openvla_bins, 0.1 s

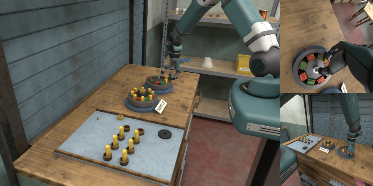R 150 -87 1281, -62 72 31, 78 52 34, 23, tips 15 15 125, 19 63 108, 6 43 74. Base. Camera 571, 3 -89 -46

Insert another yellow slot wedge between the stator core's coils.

130 126 127 128 128 128 66 129 131 122 128 128 128 128 128 128 128 128 128
